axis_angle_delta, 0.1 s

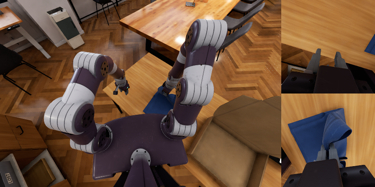R 318 -252 162, -1 0 -100, 65 -76 0, 11. L 398 67 131, -1 0 -100, -65 -76 1, 41. Base. Camera 5 -10 841, 45 -6 -89, -14 -99 0

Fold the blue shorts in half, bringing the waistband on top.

right position: -1.7 2.0 -1.0; rotation: 0.86 0.51 -0.08 0.2; gripper: 0.5
base: 0.0 0.0 0.0
